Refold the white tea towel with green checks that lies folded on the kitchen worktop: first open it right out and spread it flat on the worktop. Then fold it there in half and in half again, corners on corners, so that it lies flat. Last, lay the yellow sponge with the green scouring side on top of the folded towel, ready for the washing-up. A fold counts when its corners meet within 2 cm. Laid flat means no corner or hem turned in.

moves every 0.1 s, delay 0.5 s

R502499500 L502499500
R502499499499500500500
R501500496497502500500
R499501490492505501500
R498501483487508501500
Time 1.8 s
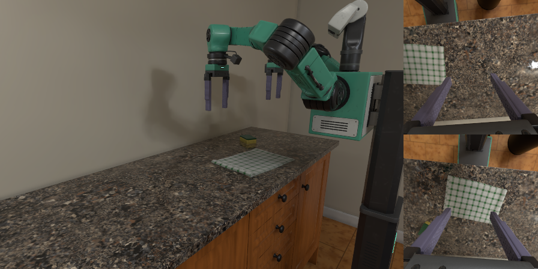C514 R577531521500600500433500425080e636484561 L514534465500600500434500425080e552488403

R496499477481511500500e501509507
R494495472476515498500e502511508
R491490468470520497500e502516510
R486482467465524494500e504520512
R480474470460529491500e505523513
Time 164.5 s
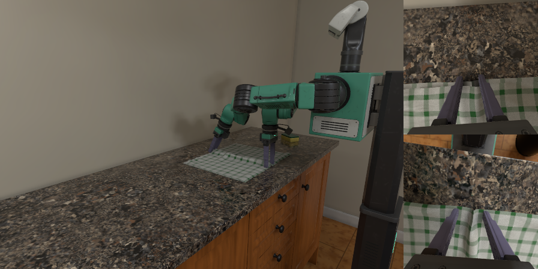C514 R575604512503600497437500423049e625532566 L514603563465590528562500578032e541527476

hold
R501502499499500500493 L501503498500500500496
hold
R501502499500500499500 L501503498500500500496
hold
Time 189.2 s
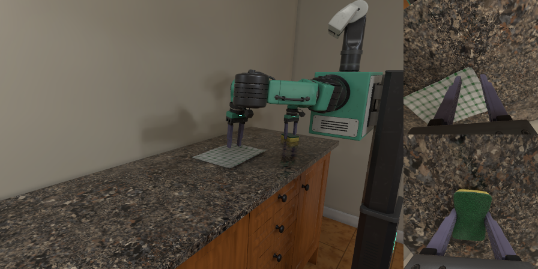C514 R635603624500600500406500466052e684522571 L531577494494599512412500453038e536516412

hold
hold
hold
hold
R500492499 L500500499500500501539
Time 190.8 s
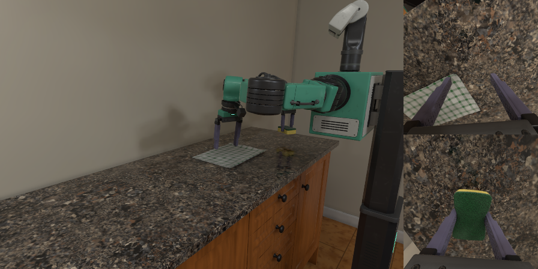C514 R623589615500600501408500461052e684520571 L524574485493599512412499453080e540517404

R459499468500494500500
R459498468500494500500
R459499468499494501500
R459499468499494501500
R459498468500494501500e461498499
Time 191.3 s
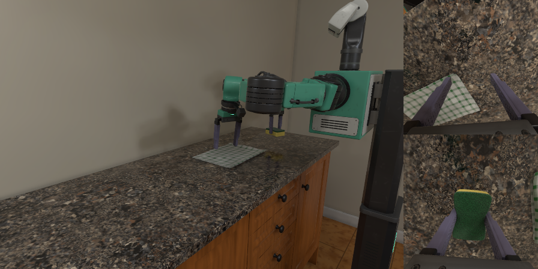C514 R601589598500600500413500451052e671518575 L524575485493599512412499453080e540517404

R459498468500494501500e458496496
R459498469500494501500 Le500498501
R459498469500494501500
R459499468500493501500
R460500468500493500500
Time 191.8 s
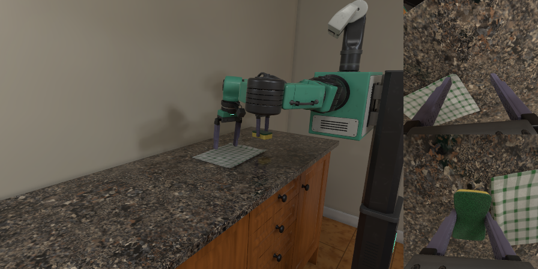C514 R579588581500600500419500441052e652518576 L524575485493599512412499453080e540517404

R460499469500494501500
R460498470500494501500
R463501472500495501500
R468505475500495501500
R479512484
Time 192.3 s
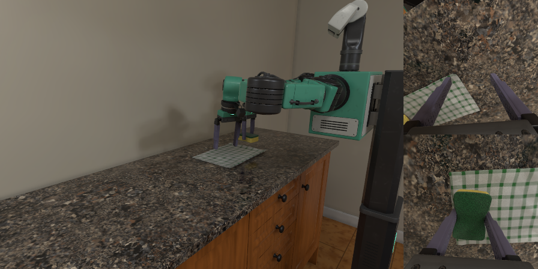C514 R556588564501600500427501432052e630517570 L524575485493599512412499453080e540517404

R489518492501498501500
R496522498
R500523500
R502518501
R502512500500500501513
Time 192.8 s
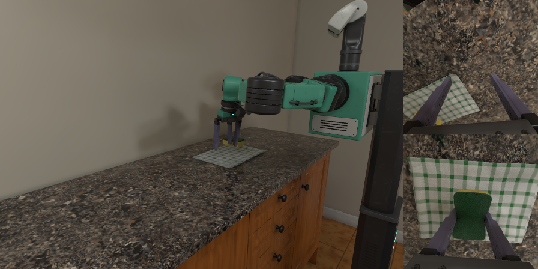C514 R538590550501600500433500426052e612521556 L524575485493599512412500453080e540517404

Re499500499
hold
hold
R502499500500500500515
hold
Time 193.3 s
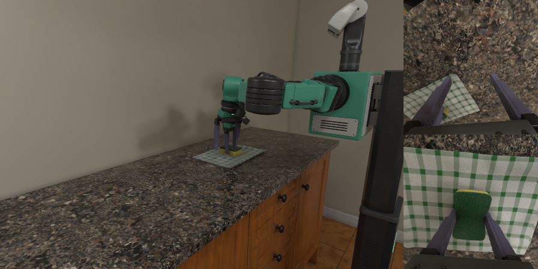C514 R537601550500600500434500425052e610526554 L524575485493599512412500453080e540517404

R502497500
R502491500
R502483500
R505472501
R511465503
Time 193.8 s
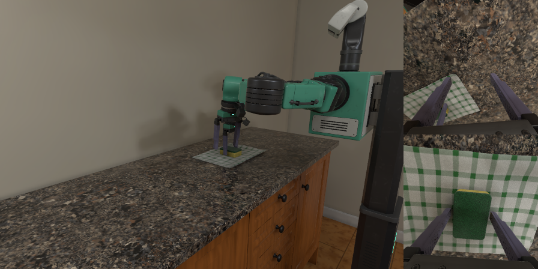C514 R537601550500600500434500425080e610526554 L524575485493599512412500453080e541517404

R522466507
R532471510e526482523
R542478513
R548482515
R549483516
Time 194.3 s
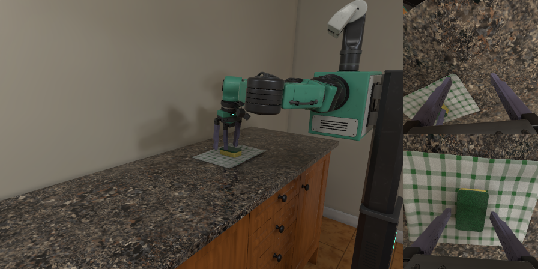C514 R538590550500600501434500425080e613521557 L524575485493599512412500453080e541517404

R549484515
R549484515
R546485514e541492509
R530491508e525494504
R512497503
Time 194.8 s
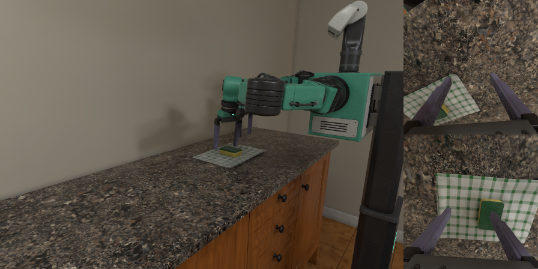C514 R559578557499600501434500425080e633514571 L524575485493599512412500453080e541518404

hold
hold
hold
hold
R504500500 L503498500
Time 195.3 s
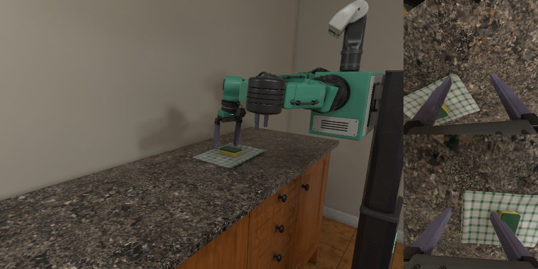C514 R577573563499600500434500425080e650511575 L524574485493599512412499453080e540517404

L503498500
hold
R501499500 L501499500
R501499500
hold
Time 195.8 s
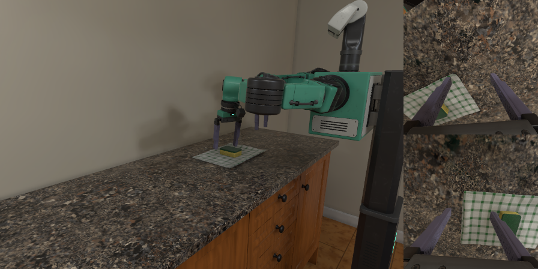C514 R576573563500600500434500425080e650511575 L524574485493599512412500453080e540517404

R511496503
R527491508
R534488510 L502499500
R529490508
R518494505
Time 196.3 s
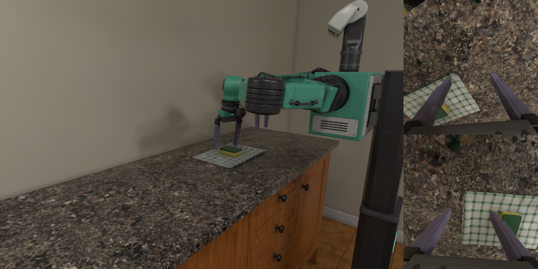C514 R577573563500600500434500425080e651511575 L524574485493599512412500453080e540517404

hold
hold
hold
hold
hold
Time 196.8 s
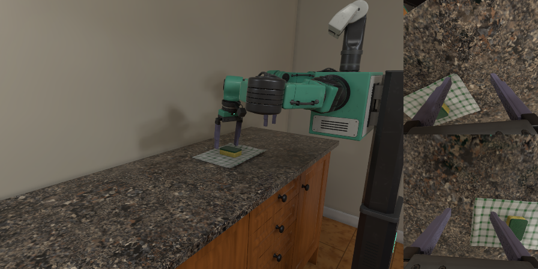C514 R589569567499600500434500425080e664512576 L525574485493599512412499453080e540517404

hold
hold
hold
hold
hold
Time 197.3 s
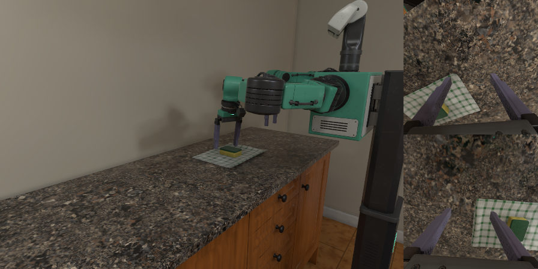C514 R589569567500600500434500425080e664512576 L524574485493599512412500453080e540517404

hold
hold
hold
hold
hold
hold
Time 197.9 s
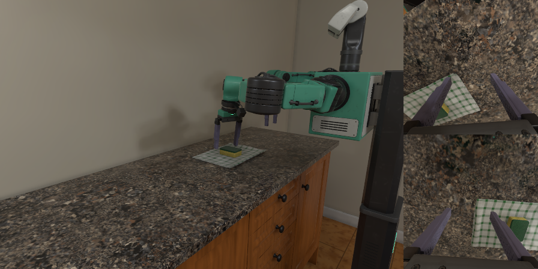C514 R589569567500600500434500425080e664512576 L524574485493599512412500453080e540517404

hold
hold
hold
hold
hold
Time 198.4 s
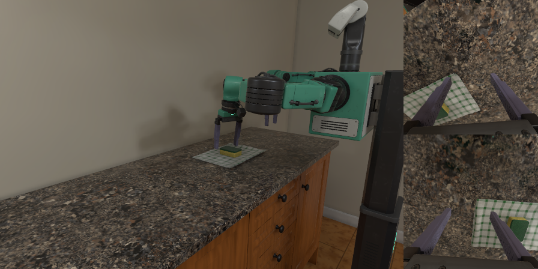C514 R589569567500600500434500425080e664512576 L524574485493599512412500453080e540517404

done
